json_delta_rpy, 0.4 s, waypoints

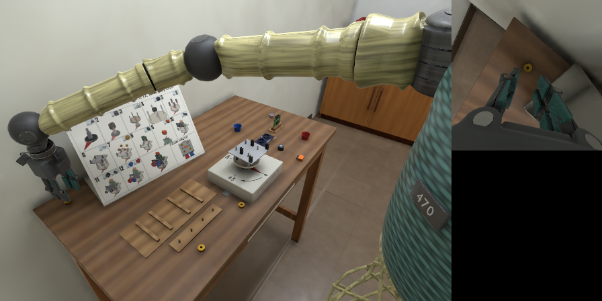R 950 -340 70, 0 -7 -100, -27 -96 6, 36. Base. Camera 435 223 648, 3 -80 -59, -100 -4 0

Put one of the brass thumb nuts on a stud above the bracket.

{"arm": {"position": {"x": 2.8, "y": -0.8, "z": -48.0}, "rotation": {"roll": 0.1, "pitch": -0.5, "yaw": 0.0}}}
